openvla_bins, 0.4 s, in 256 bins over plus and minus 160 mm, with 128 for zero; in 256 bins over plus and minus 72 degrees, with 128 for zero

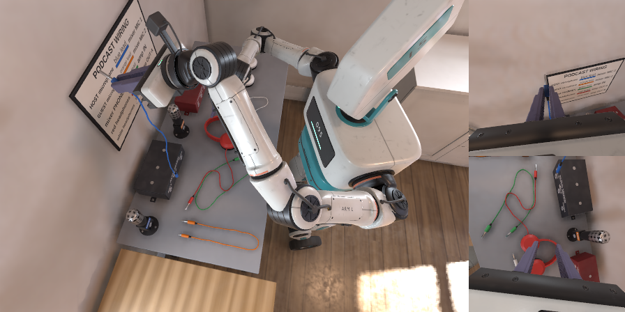R -62 -154 1029, -29 48 83, -82 -57 4, 46. L -248 -160 556, -83 -4 56, 32 -85 42, 13. Base. Camera 1854, -1 -45 -89

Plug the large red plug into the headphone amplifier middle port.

128 128 128 128 128 128 91 128 128 128 128 128 128 0 128 128 128
